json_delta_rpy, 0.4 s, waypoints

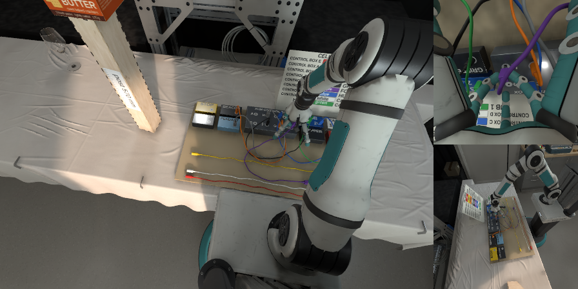R 571 -68 100, 4 -10 -99, 88 47 -1, 110, tips 0 -118 127, 112 -37 129, 9 6 143, -35 48 147, -16 -4 146. Base. Camera 6 197 870, 46 8 -88, 17 -99 0

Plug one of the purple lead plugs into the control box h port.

{"arm": {"position": {"x": 3.7, "y": 0.0, "z": -8.1}, "rotation": {"roll": -1.5, "pitch": -0.3, "yaw": -1.9}, "grip": 0.60, "thumb": {"thumb_x": 0.0, "thumb_y": 0.0, "thumb_z": -0.4}, "middle": {"middle_x": -8.5, "middle_y": -3.1, "middle_z": -3.8}, "ring": {"ring_x": 0.2, "ring_y": -0.2, "ring_z": 0.0}, "little": {"little_x": 10.2, "little_y": 4.7, "little_z": -5.5}}, "base": {"forward": 0.0, "left": -0.1, "turn_left": 0.0}}
